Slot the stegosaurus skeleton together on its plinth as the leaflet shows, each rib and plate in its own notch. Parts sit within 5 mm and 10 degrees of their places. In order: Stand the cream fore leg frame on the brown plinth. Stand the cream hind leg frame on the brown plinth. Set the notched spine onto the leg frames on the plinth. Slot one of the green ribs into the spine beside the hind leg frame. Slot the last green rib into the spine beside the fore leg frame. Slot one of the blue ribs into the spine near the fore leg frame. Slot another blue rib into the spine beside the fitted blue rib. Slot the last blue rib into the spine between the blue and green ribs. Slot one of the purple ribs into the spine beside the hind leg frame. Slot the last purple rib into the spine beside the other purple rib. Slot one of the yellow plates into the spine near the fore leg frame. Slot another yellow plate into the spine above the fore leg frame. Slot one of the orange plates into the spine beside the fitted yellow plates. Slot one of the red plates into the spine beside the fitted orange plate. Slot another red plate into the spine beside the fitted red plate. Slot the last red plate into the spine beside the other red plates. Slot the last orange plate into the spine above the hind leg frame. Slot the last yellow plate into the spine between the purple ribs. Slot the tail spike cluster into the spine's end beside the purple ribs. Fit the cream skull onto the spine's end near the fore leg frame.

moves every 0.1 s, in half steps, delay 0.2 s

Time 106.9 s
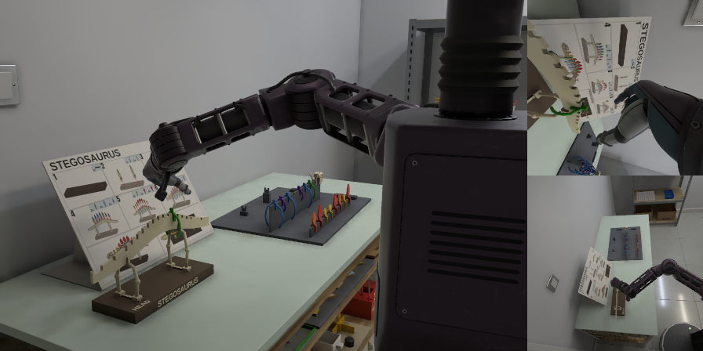C513 R451568509533565568414490551039t513504605i513575606m505537562r492534555l482532550e521518469

R598496528479504513500t500510500i500488500
R579496522484504510500t500508500i500488500
R546496512490504505500i500494500
R524498505i500495500
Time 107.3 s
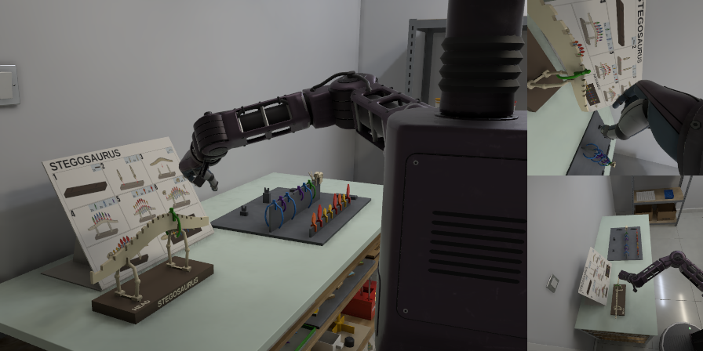C513 R469567515529576558417490554020t513517605i513563606m505537562r492534555l482532550e542520475

Rt500499500
Rt500504499i500493498m500500499r500500499l501501499
R501500498500500500500t500503500i500499500m500499500r499500500l501500500
Rm500500501
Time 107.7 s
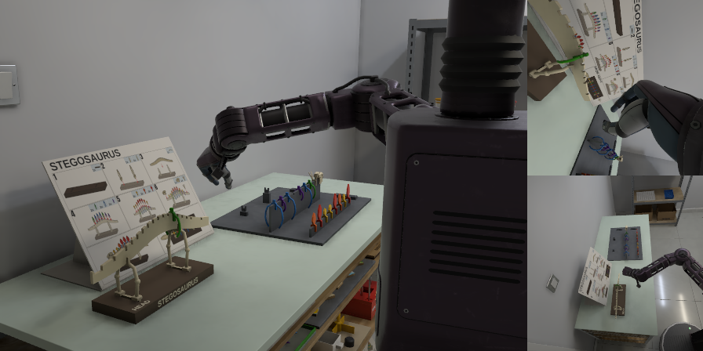C513 R475567517528579555418491556011t513522605i513555606m505537562r492534555l482532550e549522476

Rm500500501r500500501
B500499501
B499494502
B499487504
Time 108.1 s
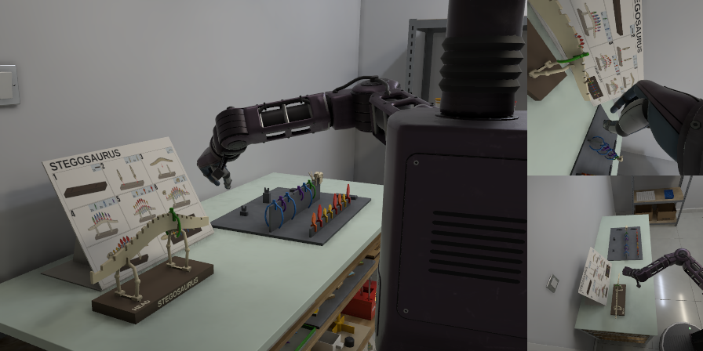C513 R475567517528579554418491556008t513525605i513553606m505536563r491534555l482533550e549522476

B498480507
B497474510
B497468512
B497462514
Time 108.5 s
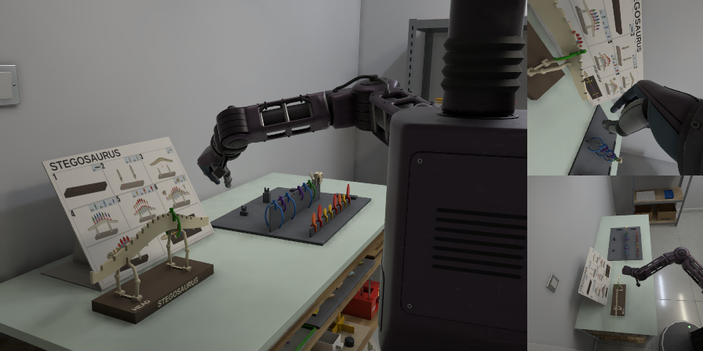C513 R475567520528579555417491555008t513525605i513554606m505537563r492534556l482532550e550522480

B496456516
B495452517
B495448519
R501498498 B495444520
